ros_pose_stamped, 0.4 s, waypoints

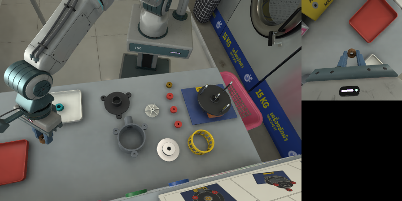R 712 -312 902, 32 -14 -94, -41 -91 0, 27. Camera 844 -38 1463, -46 7 -88, -6 99 11
pose: {position: {x: 0.7123, y: -0.3116, z: 0.9015}, orientation: {x: 0.962, y: -0.206, z: 0.175, w: 0.037}}
gripper: {position: 0.0268}

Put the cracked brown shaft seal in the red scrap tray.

pose: {position: {x: 0.7387, y: -0.3894, z: 0.8854}, orientation: {x: 0.946, y: -0.250, z: 0.201, w: 0.050}}
gripper: {position: 0.0000}
